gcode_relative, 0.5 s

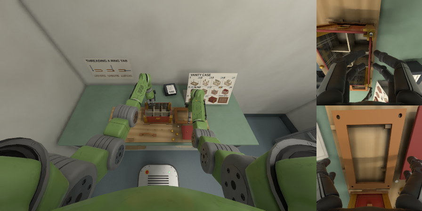R 566 -269 65, 0 0 -100, -100 0 0, 126, tips 19 -93 133, 18 91 135, -18 91 135, -18 -92 135. L 636 49 141, -1 -16 -99, 100 1 -1, 18, tips 18 18 146, 18 -17 146, -18 -17 146, -18 17 146. Base. Head 0 56. Camera 107 -1 874, 56 0 -83, 0 -100 0

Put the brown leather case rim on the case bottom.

T1 G91 G1 X-0.3 Y-0.1 Z0.2
T1 M100 (thumb) 0.0 -1.2 -0.1
T2 G91 G1 X-37.5 Y81.7 Z31.6 A2.9 B0.0 C35.4 S18.9
T2 M100 (thumb) 0.0 -1.0 -0.1
